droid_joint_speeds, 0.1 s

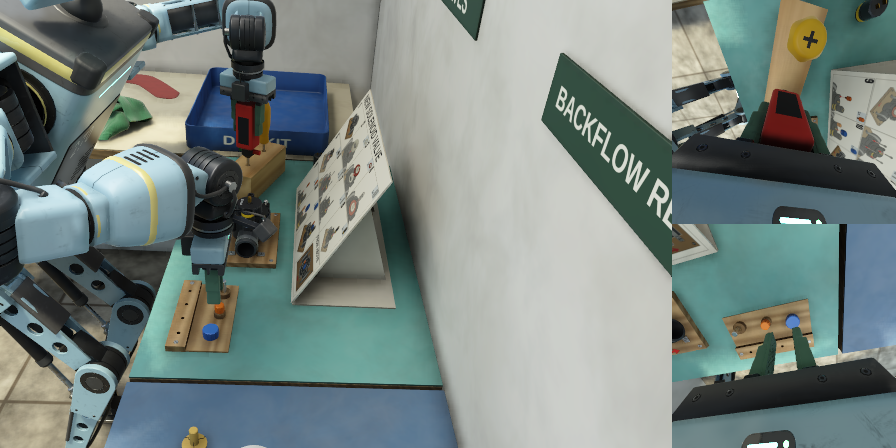R joints 131 69 -106 125 90 -83 51, 413 -319 91, 0 0 -100, 7 -100 0, 24. L joints 128 44 -89 127 -81 92 -25, 393 160 165, 0 0 -100, 95 -32 0, 42. Torso joints 367. Base. Camera 580 -1047 703, 2 84 -54, 100 3 8

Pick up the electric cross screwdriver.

[0.00, 0.00, 0.00, 0.00, 0.00, 0.00, 0.00, 0.78, 0.00, 0.00, 0.00, 0.00, 0.00, 0.00, 0.00, 0.71, 0.000, 0.000, 0.000, 0.00]
